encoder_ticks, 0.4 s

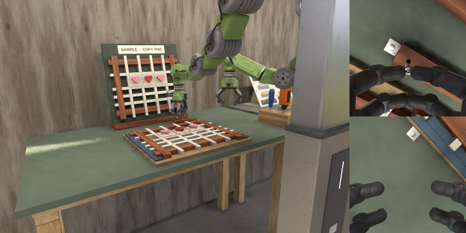R joints -15 -14 48 82 116 153 86, 443 -99 965, 0 1 -100, 71 71 1, 52, tips 19 -34 133, 18 34 133, -18 34 133, -18 -34 134. L joints -9 35 16 38 146 108 -84, 631 106 894, 0 0 -100, 51 -86 0, 5, tips 19 10 131, 18 -11 130, -18 -6 130, -18 6 130. Torso joints 819. Base. Camera -486 763 1210, 85 -47 -24, -49 -87 -3
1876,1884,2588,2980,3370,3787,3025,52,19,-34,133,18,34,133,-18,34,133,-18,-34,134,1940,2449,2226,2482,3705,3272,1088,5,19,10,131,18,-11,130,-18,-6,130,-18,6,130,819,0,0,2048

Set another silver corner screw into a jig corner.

1877,1885,2588,2980,3370,3787,3025,52,19,-34,133,18,34,134,-18,34,133,-18,-34,134,2016,2341,2318,2583,3634,3403,1227,0,19,6,129,18,-5,127,-18,1,127,-18,-2,127,819,0,0,2048
